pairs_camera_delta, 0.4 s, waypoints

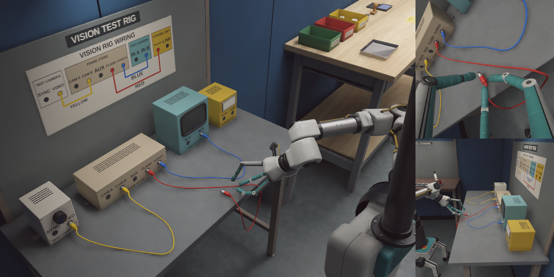R 110 163 1368, -65 40 64, 66 72 22, 25, tips 0 -26 199, 13 8 200, -14 8 199. Base. Camera 1010, -2 -80 -60

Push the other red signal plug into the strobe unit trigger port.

position x=-17 y=+12 z=+3 rotation rx=+0.2 ry=+12.5 rz=+8.9 grip=+1 thumb thumb_x=+0 thumb_y=+0 thumb_z=+0 index index_x=+0 index_y=+0 index_z=+0 middle middle_x=+0 middle_y=+0 middle_z=+0 | base forward=+0 left=+0 turn_left=+0.0
